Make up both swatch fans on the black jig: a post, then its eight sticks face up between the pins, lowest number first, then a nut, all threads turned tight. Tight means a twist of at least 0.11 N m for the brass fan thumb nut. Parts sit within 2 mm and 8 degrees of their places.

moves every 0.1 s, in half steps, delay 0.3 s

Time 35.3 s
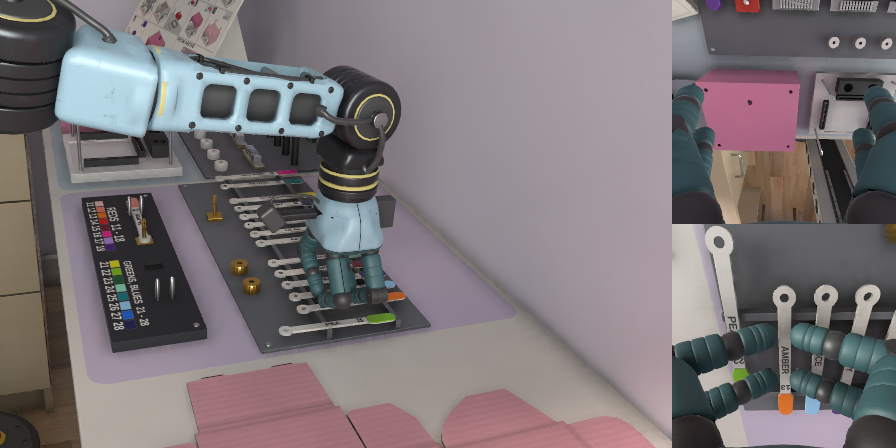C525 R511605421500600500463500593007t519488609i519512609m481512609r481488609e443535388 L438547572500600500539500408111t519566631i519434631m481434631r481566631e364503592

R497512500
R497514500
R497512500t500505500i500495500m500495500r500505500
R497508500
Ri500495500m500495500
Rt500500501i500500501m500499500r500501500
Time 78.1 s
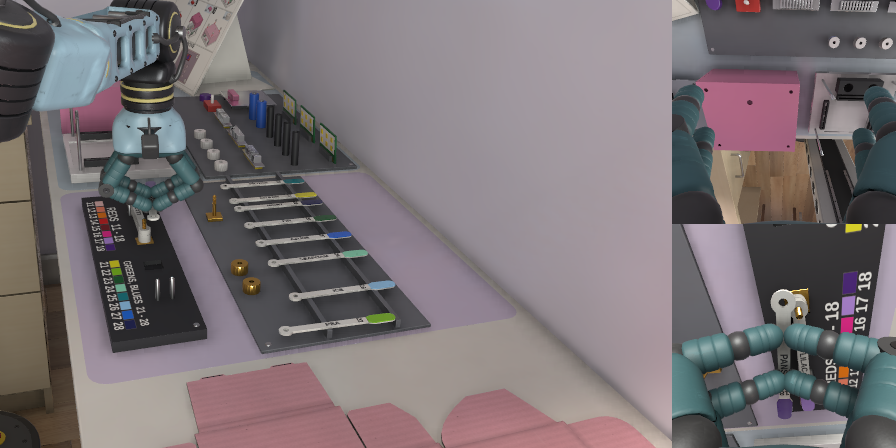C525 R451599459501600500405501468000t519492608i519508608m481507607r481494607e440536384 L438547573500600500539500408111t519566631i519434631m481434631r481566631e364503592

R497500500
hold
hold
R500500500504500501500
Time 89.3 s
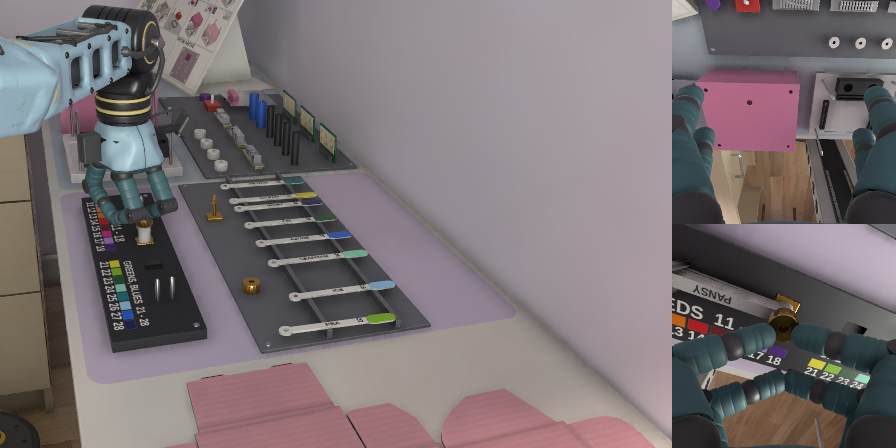C525 R448599449501600500553500415009t519487609i519512609m481506607r481494607e430541375 L438547572500600500539500408111t519566631i519434631m481434631r481566631e364503592

R497500510500556500500e479554517
R498500503e480544512
hold
hold
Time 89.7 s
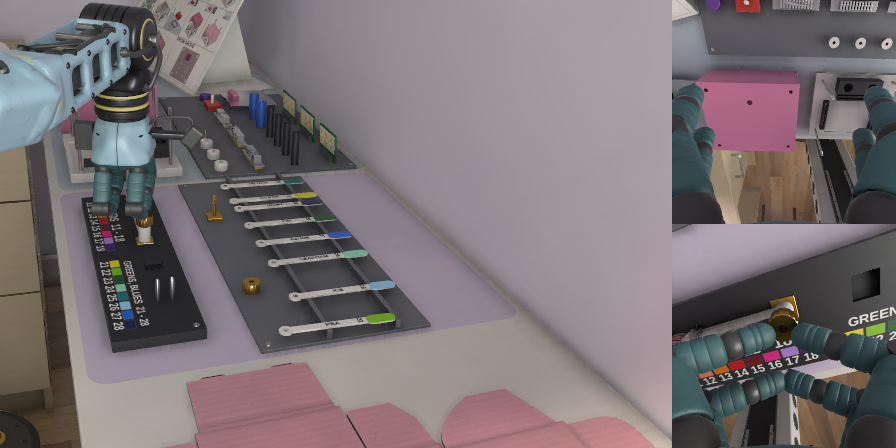C525 R448599452500600500499500400009t519487609i519512608m481506607r481494607e429547378 L438547572500600500539500408111t519566631i519434631m481434631r481566631e364503592

hold
hold
R498500496500482500500i500495497m500496498r500503498
R498500493500460500500t500501499i500498499m500499499r500501499
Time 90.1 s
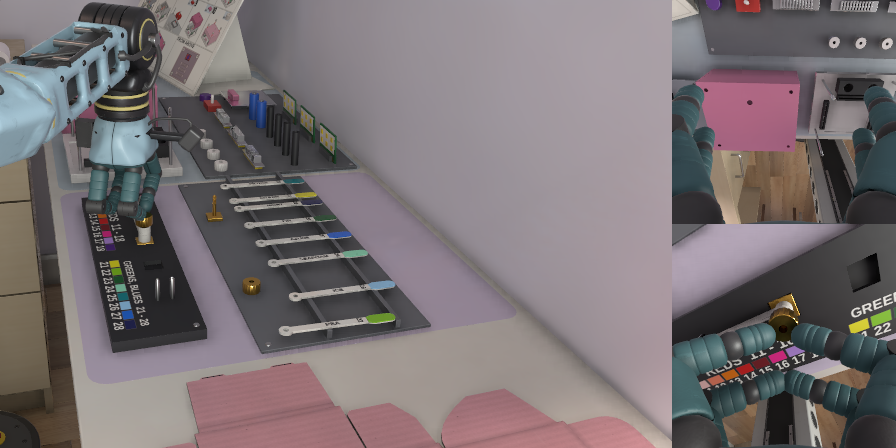C525 R448599452500600500496500400009t519487609i519512608m481506607r481494607e428550378 L438548573500600500539500408111t519566631i519434631m481434631r481566631e364503592

R500500487500428500500t500499500i500501500m500501500r500499500
R502500484500398500500t500497500i500503500m500503500r500497500
R508500481500372500500t500494500i500506500m500505500r500495500
R510500480500354500500m500510500r500490500
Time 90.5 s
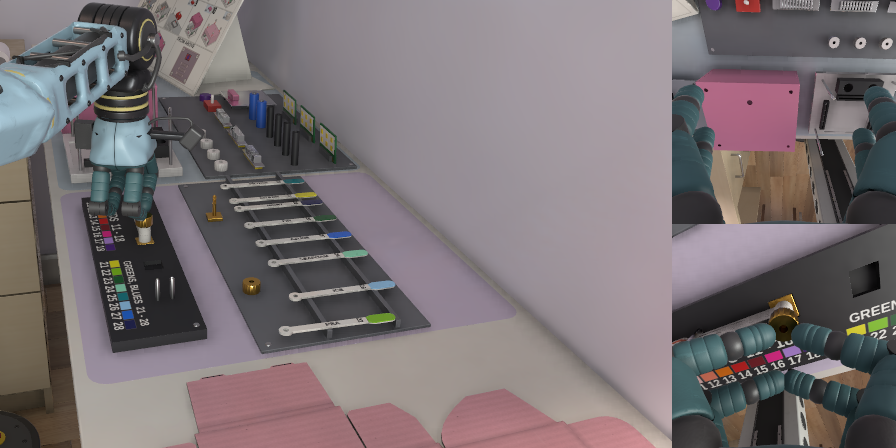C525 R448599451500600500513500401009t519487609i519512608m481507608r481493608e428549377 L438547573500600500539500408111t519566631i519434631m481434631r481566631e364503592

R516498480500344500500t500497500m500509501r500491501
R519500482499338502500
R524498489500336500500
R525500494498336499500
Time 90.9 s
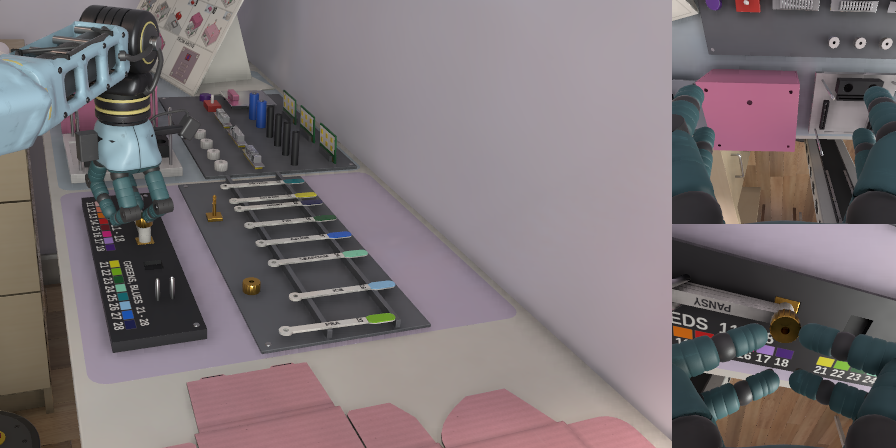C525 R449600448500600500576500435020t519482609i519518609m481515608r481485608e428544374 L438547573500600500539500408111t519566631i519434631m481434631r481566631e364503592

R524498501500336500500
R522498507500336500500
R521498512500334500500
R518498516498336499500e522494520
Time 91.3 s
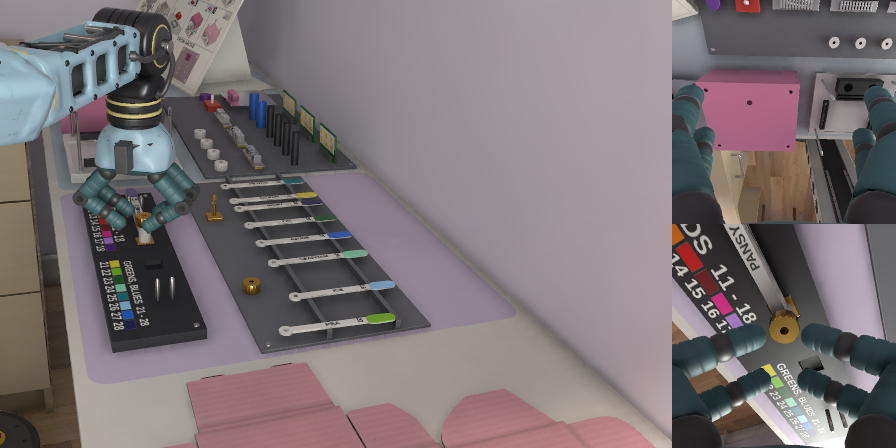C525 R454600447500600500596500528021t519482609i519518609m481517609r481483609e430541374 L438547572500600500539500408111t519566631i519434631m481434631r481566631e364503592

R514498521498336499500
R509498525498336499500
R503500525500336500500
R499500524500336500500
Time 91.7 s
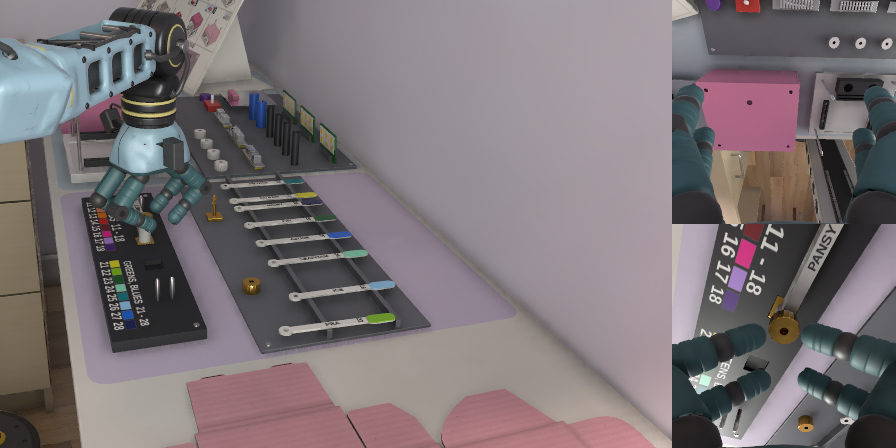C525 R456599449500600500549500587021t519482609i519518609m481517609r481483609e432541377 L438547572500600500539500408111t519566631i519434631m481434631r481566631e364503592

R491500524500336500500
R488498521500336500500
R481498518498334499500
R478498515498334499500
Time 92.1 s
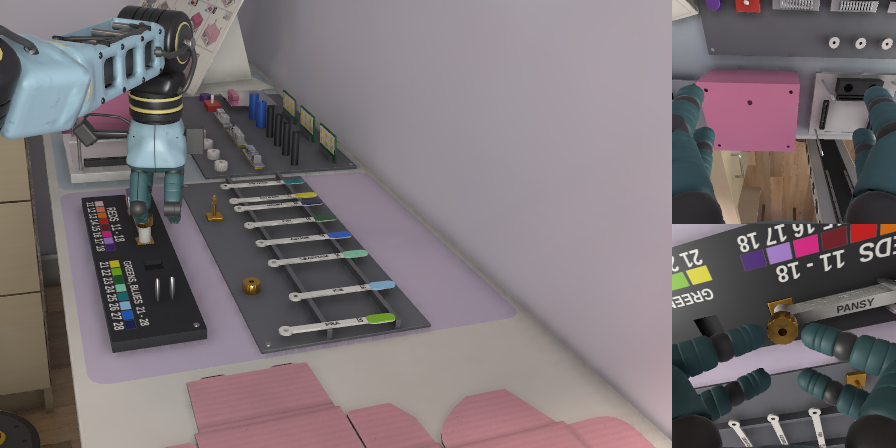C525 R457600454500600500453500588021t519482609i519518609m481517609r481483609e435541380 L438547573500600500539500408111t519566631i519434631m481434631r481566631e364503592

R474500510498336499500
R473498505500336500500
R473498499500336500500
R475498493499338502500
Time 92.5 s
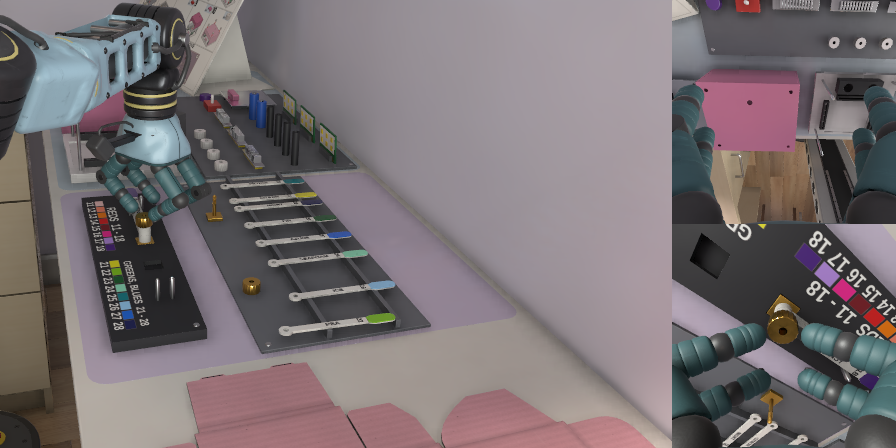C525 R453599456500600500402500519021t519482609i519518609m481517609r481483609e437540382 L438547573500600500539500408111t519566631i519434631m481434631r481566631e364503592

R476500489500344500500
R481500485500358500500t500505500i500496500m500495500r500504500
R486500486500382500500e499480489
R489500489500412500500t500505500i500496500r500504500
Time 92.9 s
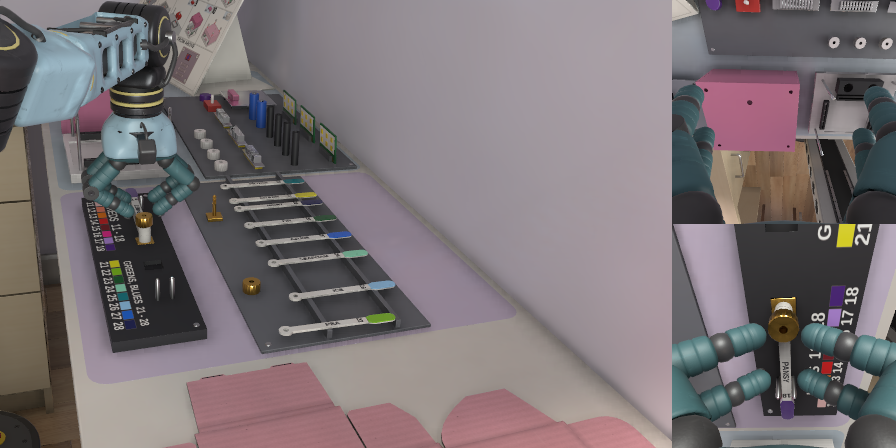C525 R450599456500600500416500446021t519482609i519518609m481517609r481483609e437538380 L438547573500600500539500408111t519566631i519434631m481434631r481566631e364503592

R493498492500444500500t500505500i500496500m500495500r500504500
Rt500505500i500496500m500495500r500504500
Rt500499500i500496500m500495500r500504500
Ri500501500m500495500r500504501
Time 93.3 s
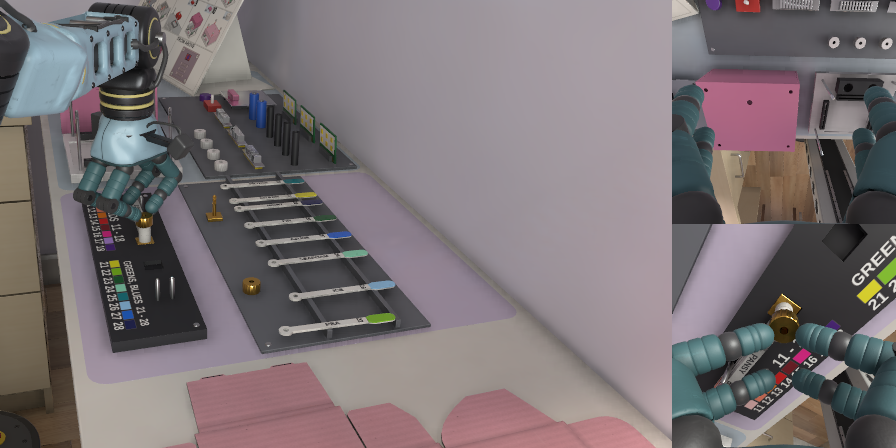C525 R448599454500600500457500410011t519487609i519514609m481512609r481487609e436535378 L438547573500600500539500408111t519566631i519434631m481434631r481566631e364503592

Rm500495501r500504501
Ri500501500m500496500r500505500
R498500499t500501499i500499499m500500499r500501499
Rt500503499i500495498m500498497r500503497
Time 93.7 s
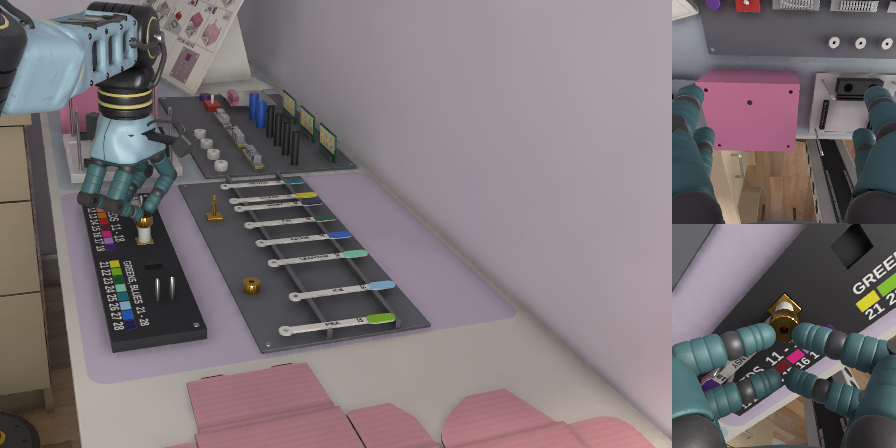C525 R448599454500600500462500408011t519487609i519514609m481507609r481491609e436535378 L438547572500600500539500408111t519566631i519434631m481434631r481566631e364503592

Rt500504497i500493496m500495495r500505495
Rt500504498i500493497
R500500500500506500500i500493496
R500500503500522500500
R502500507500546500500
R505500509500578500500
R510500513500606500500
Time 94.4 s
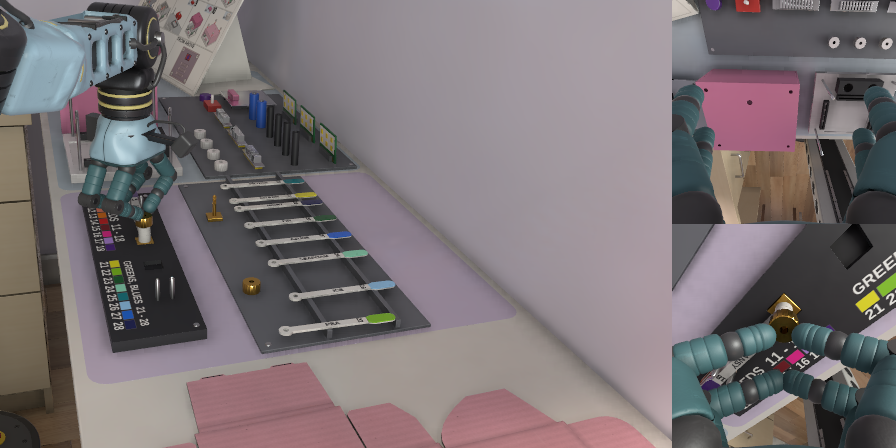C525 R448599453500600500460500408009t519488609i519513609m481505608r481493608e436535378 L438547573500600500539500408111t519566631i519434631m481434631r481566631e364503592

R516500512500632500500
R520500510500648500500
R522500507500658500500
R524500501500662500500
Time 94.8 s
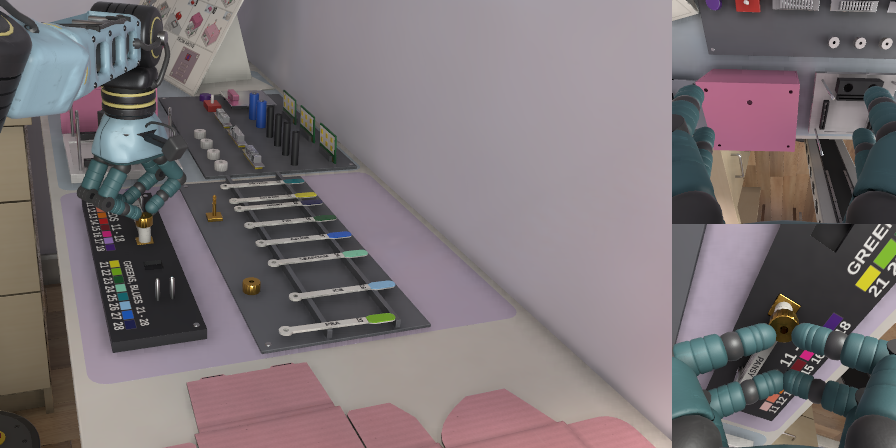C525 R449599455500600500426500433009t519488609i519513609m481505608r481493608e437537380 L438547573500600500539500408111t519566631i519434631m481434631r481566631e364503592

R524500496501664498500
R523500490501664498500
R520500485501664498500e493504492
R518500481500664500500
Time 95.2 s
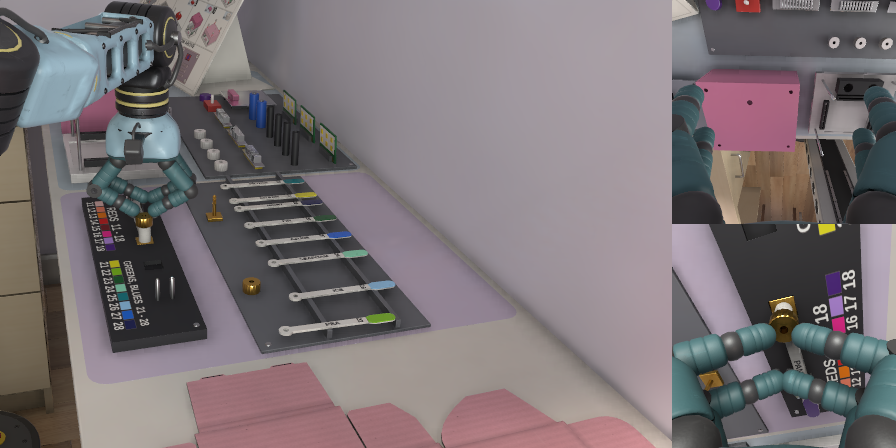C525 R454599456500600500402500521009t519488609i519513609m481505608r481493608e437540382 L438548573500600500539500408111t519566631i519434631m481434631r481566631e364503592

R513500477500664500500
R507500475500664500500
R501500473500664500500
R495500473501664498500
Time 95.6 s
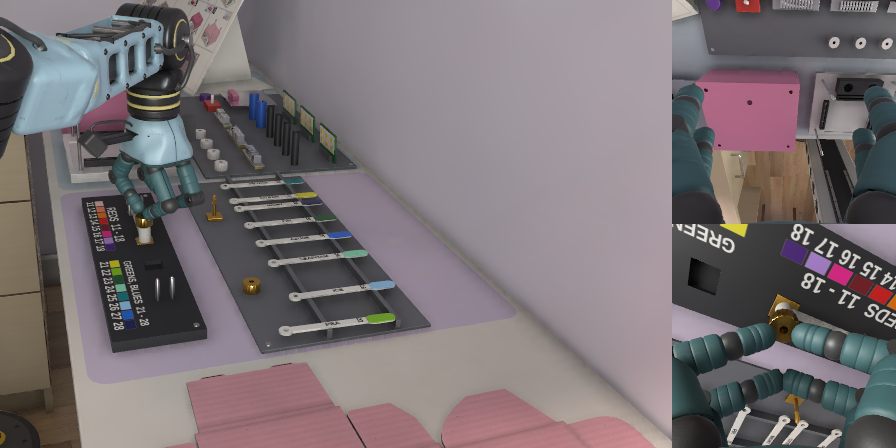C525 R457599454500600500445500584009t519488609i519513609m481505608r481493608e436540380 L438548573500600500539500408111t519566631i519434631m481434631r481566631e364503592

R490500474501666498500
R485500478501666498500
R479500481500664500500e484498482
R477500484500664500500
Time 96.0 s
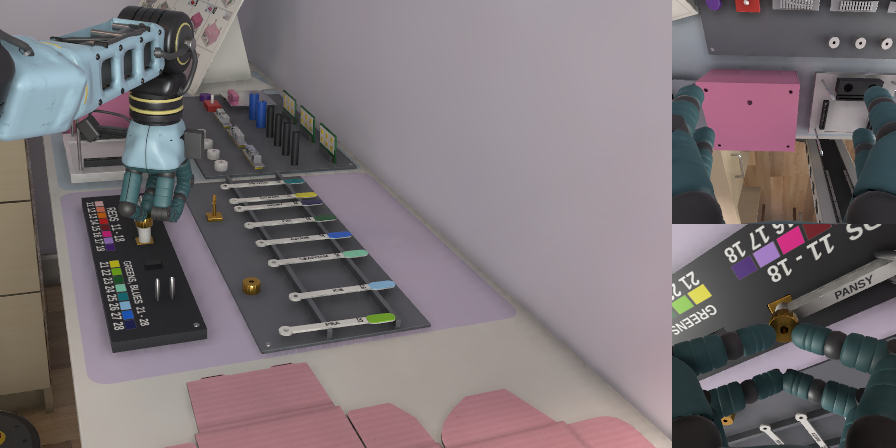C525 R457599450500600500530500595009t519488609i519513609m481505608r481493608e433541377 L438547572500600500539500408111t519566631i519434631m481434631r481566631e364503592

R475500490500664500500
R472500496500664500500
R473500502500664500500
R474500507500664500500
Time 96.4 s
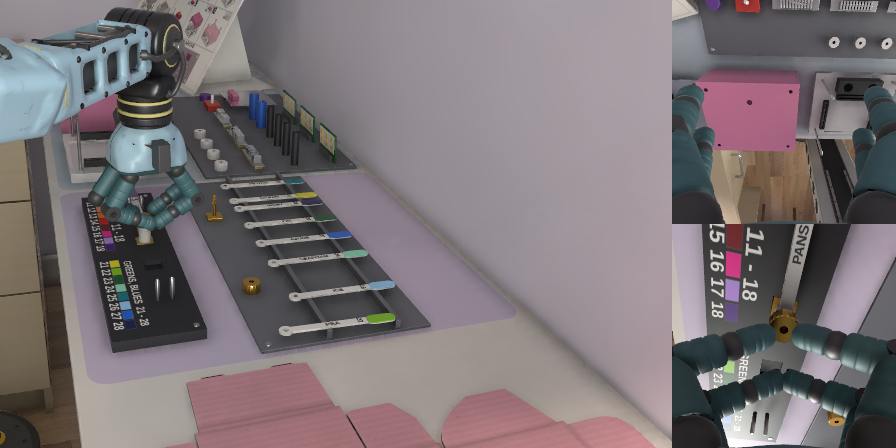C525 R454599447500600500593500537009t519488609i519513609m481505608r481493608e430541374 L438547572500600500539500408111t519566631i519434631m481434631r481566631e364503592

R474500513500666500500
R479502517501662498500e497526513
R484502520501654498500
R488502519501638498500
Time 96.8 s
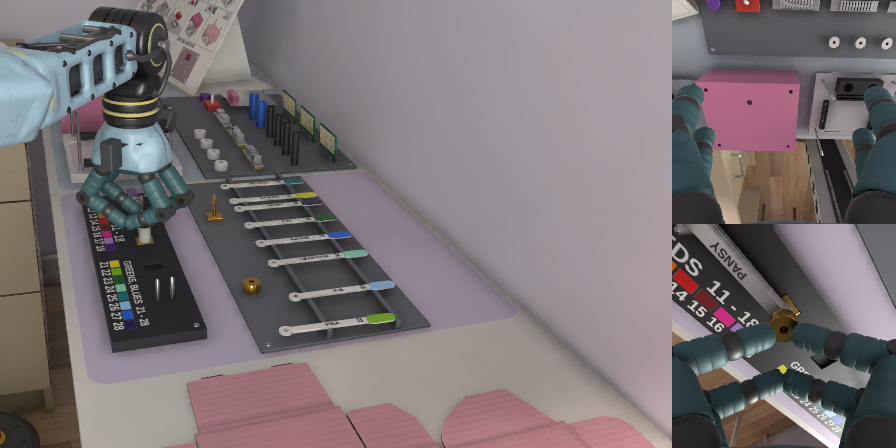C525 R450599447500600500587500451009t519488609i519513609m481505608r481493608e428544375 L437547572500600500539500408111t519566631i519434631m481434631r481566631e364503592

R492500517502612501500
R496500512502584501500
R497500508500550500500
R498500503500526500500
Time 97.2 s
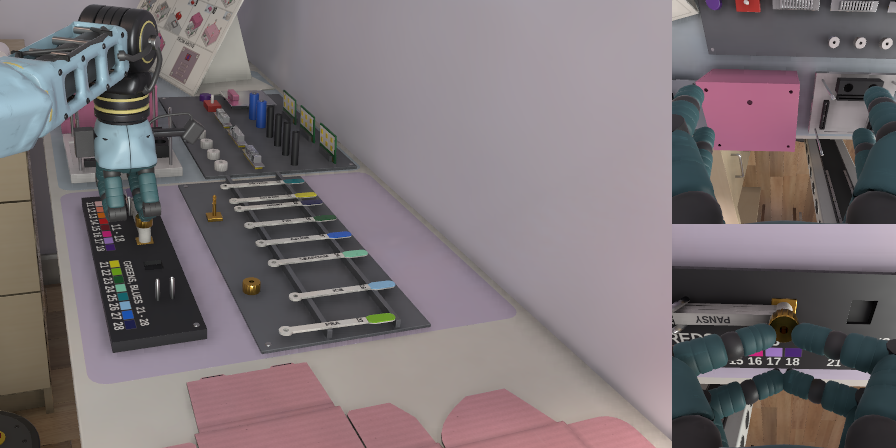C525 R448600450501600500525500403009t519488609i519513609m481505608r481493608e428548377 L437547573500600500539500408111t519566631i519434631m481434631r481566631e364503592

hold
hold
hold
hold
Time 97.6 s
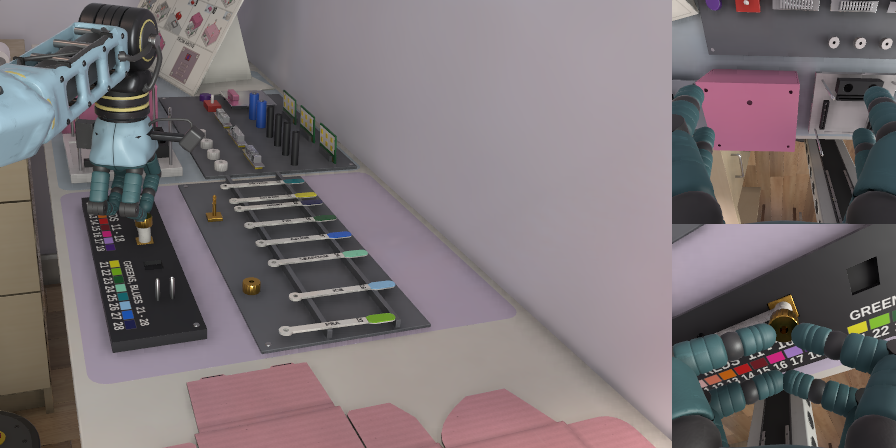C525 R448599452500600500496500400009t519488609i519513609m481505608r481493608e428550378 L438547573500600500539500408111t519566631i519434631m481434631r481566631e364503592

R498500496500482500500t500503498i500496497m500497498r500503498
R499500492500460500500t500501500i500499500m500499500r500501500
R500500487500426500500t500498500i500502500m500502500r500498500
R504500482500398500500t500496500i500504500m500504500r500496500
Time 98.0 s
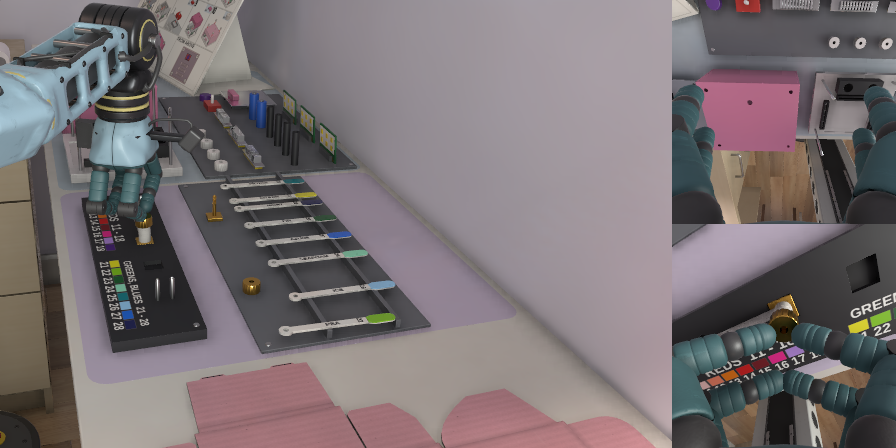C525 R448599452500600500499500400009t519488609i519513609m481505608r481493608e428550378 L438547573500600500539500408111t519566631i519434631m481434631r481566631e364503592

R506500479500372500500t500493500i500507500m500509500r500491500
R512500479500354500500t500494500i500504500m500510500r500491500
R518500481500342500500t500498500m500508501
R520500485498338499500m500505501r500496501
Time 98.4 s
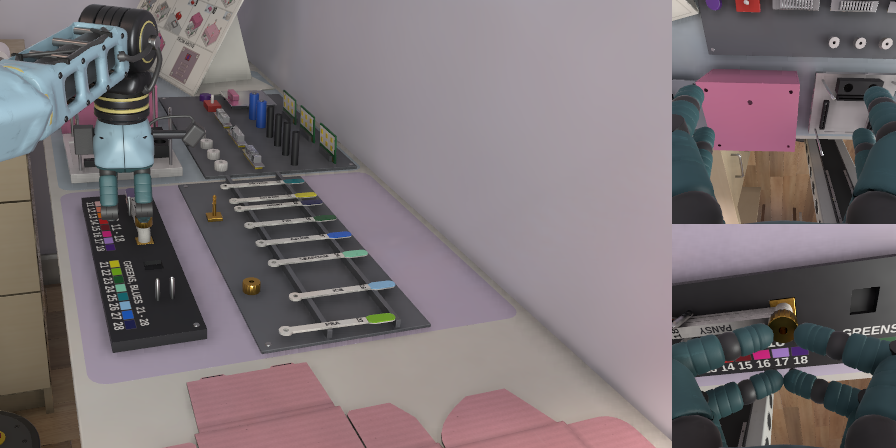C525 R448600450500600500543500410016t519484609i519516609m481509608r481489608e428547376 L438547573500600500539500408111t519566631i519434631m481434631r481566631e364503592

R523498490500336500500
R525498494500336500500
R524498501500336500500e517484508
R523500506500336500500
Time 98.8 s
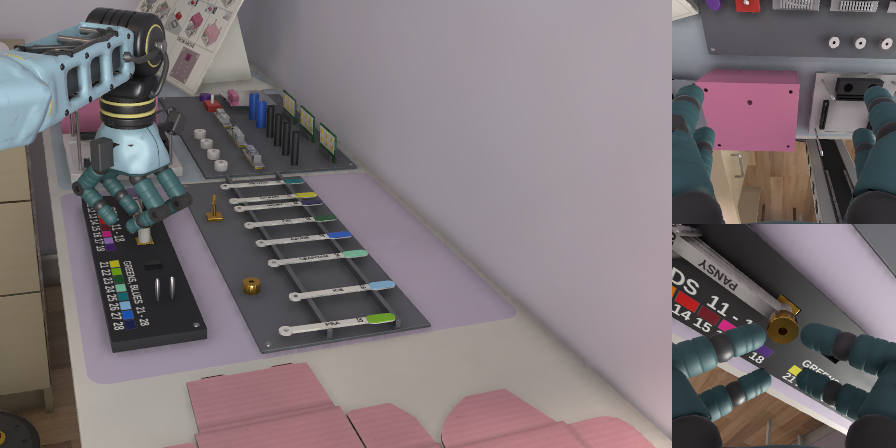C525 R451600447500600500596500473020t519482609i519518609m481517609r481483609e429542374 L438547572500600500539500408111t519566631i519434631m481434631r481566631e364503592

R521498512498336499500
R518498516498336499500
R512498520498336499500
R507500523500336500500
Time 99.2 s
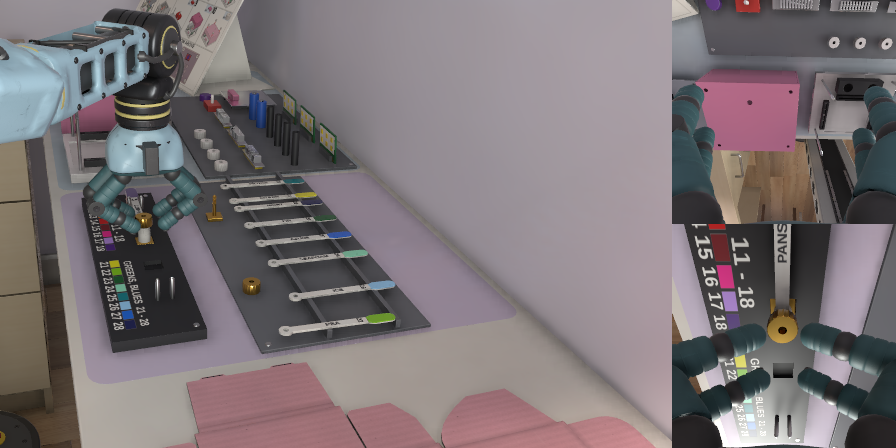C525 R455600448500600500582500558020t519482609i519518609m481517609r481482609e431540375 L438547572500600500539500408111t519566631i519434631m481434631r481566631e364503592

R503498525500336500500
R497500526500336500500
R493498525500336500500
R485498522498334499500
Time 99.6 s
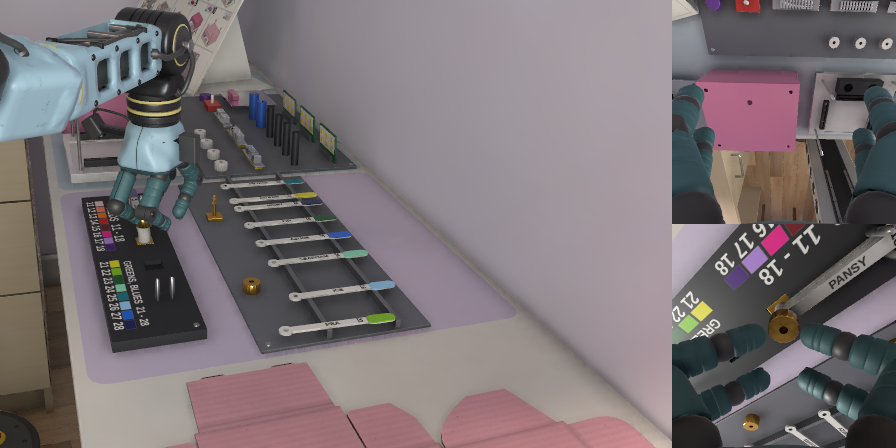C525 R457600451500600500507500600020t519482609i519518609m481517609r481482609e434541378 L438547573500600500539500408111t519566631i519434631m481434631r481566631e364503592

R481498518498334499500
R478498515500336500500
R474500510500336500500e511486506
R473500505500336500500
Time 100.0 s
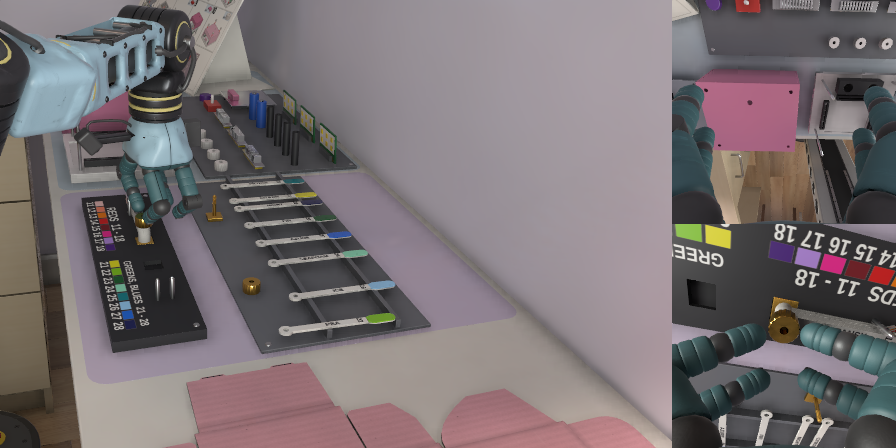C525 R456600455500600500426500568020t519482609i519518609m481517609r481482609e436541381 L438547573500600500539500408111t519566631i519434631m481434631r481566631e364503592

R473500499500336500500
R475498493500338500500
R476498489500346500500
R480498484500358500500t500505500i500495500m500495500r500505500
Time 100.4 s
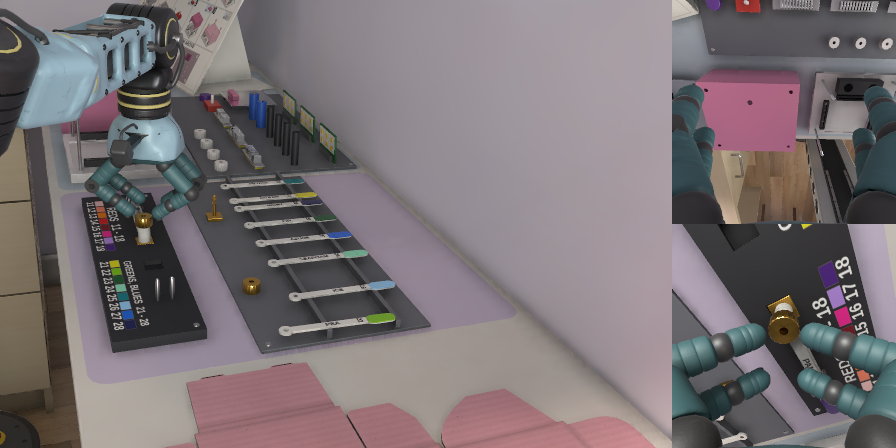C525 R452600456500600500401500486020t519482609i519518609m481517609r481482609e437538381 L438548573500600500539500408111t519566631i519434631m481434631r481566631e364503592

R486500486500382500500
R490500487498410499500t500505500i500495500m500495500r500505500
R493500492498444499500t500505500i500495500m500495500r500505500
Rt500505500i500499500m500495500r500505500
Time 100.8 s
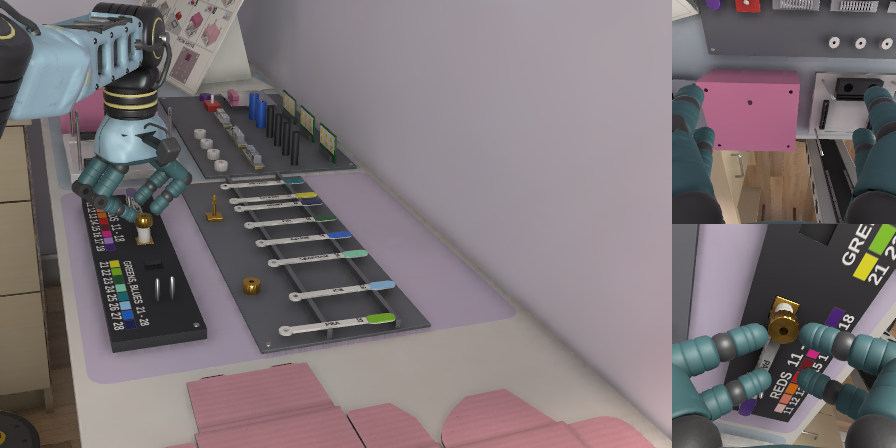C525 R449600454500600500445500416012t519486609i519514609m481514609r481486609e437536379 L438547573500600500539500408111t519566631i519434631m481434631r481566631e364503592

Rt500499500i500501500m500495500r500505500
Rt500499500m500495500r500505500
Rm500495500r500505500
Rt500503499i500497499m500499499r500501499
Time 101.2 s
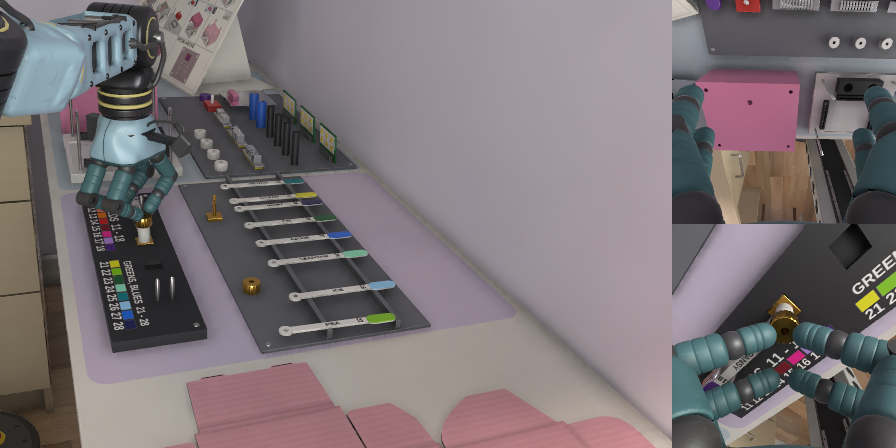C525 R448599453501600500461500408010t519488609i519514610m481509609r481491609e436535378 L438547573500600500539500408111t519566631i519434631m481434631r481566631e364503592

R498500499502504501500t500504498i500495497m500497497r500503497
R499500502502518501500t500506497i500493496m500495495r500505495
R502500504500538500500
R504500508500572500500
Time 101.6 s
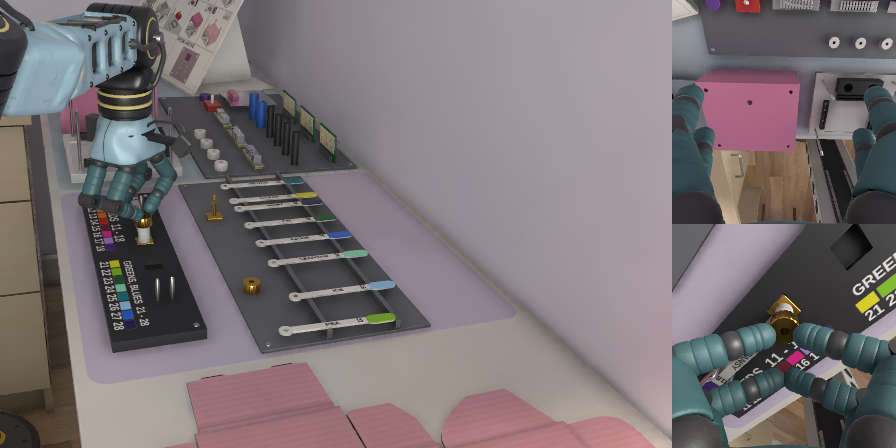C525 R448599453501600500461500408010t519488609i519513609m481507609r481493609e436535378 L438547573500600500539500408111t519566631i519434631m481434631r481566631e364503592

R509500512500602500500m500496497
R513502513500630500500i500492495
R520502510500648500500
R522502507501658498500e504512511
